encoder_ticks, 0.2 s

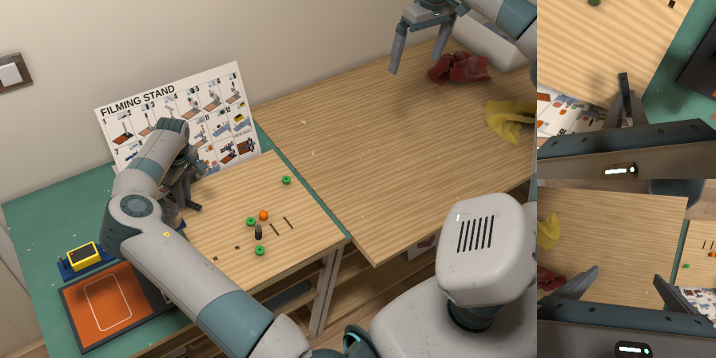R joints 123 41 -108 64 -70 104 -157, 683 -400 347, 0 0 -100, 0 100 0, 128. L joints 100 28 -117 68 107 -73 73, 747 256 44, 0 0 -100, -61 79 0, 17. Torso joints 621. Camera -92 431 1123, 57 -30 -76, -44 -90 2
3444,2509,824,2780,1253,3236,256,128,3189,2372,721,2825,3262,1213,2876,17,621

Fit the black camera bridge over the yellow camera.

3445,2510,824,2781,1253,3236,257,128,3247,2415,713,2878,3278,1182,2929,0,621
